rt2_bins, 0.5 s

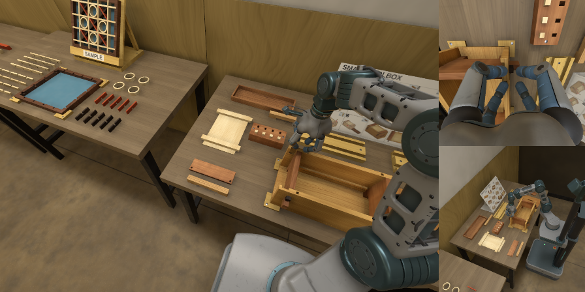R 524 67 966, 3 -1 -100, 70 -71 2, 31, tips 0 -25 157, 25 0 157, 0 24 157, -25 0 158. Base. Head 22 54. Camera 8 191 1544, 54 22 -81, 37 -93 0

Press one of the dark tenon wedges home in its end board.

0 131 113 134 127 131 191 122 128 116 127 141 128 127 128 141 127 115 128 128 128 128 128 128 128
